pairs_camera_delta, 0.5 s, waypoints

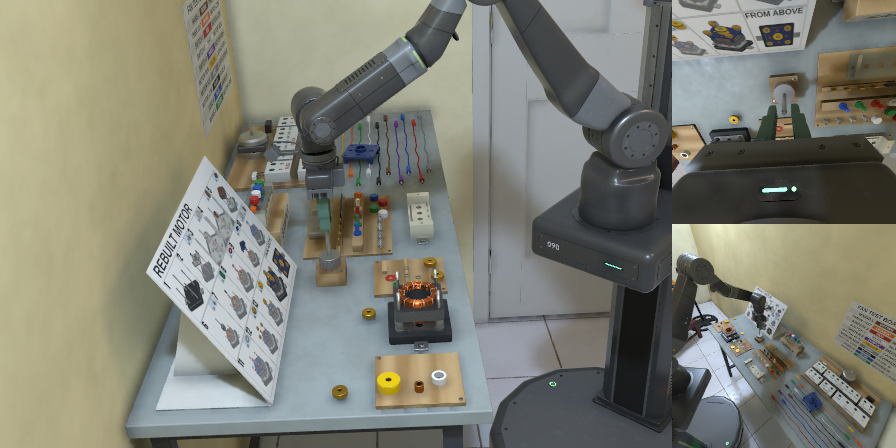R -21 -7 1477, 9 88 48, 4 -48 88, 20. Base. Camera 826, -9 -88 -47

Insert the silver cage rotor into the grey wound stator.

position x=+3 y=+24 z=+12 | base forward=+0 left=+0 turn_left=+0.0
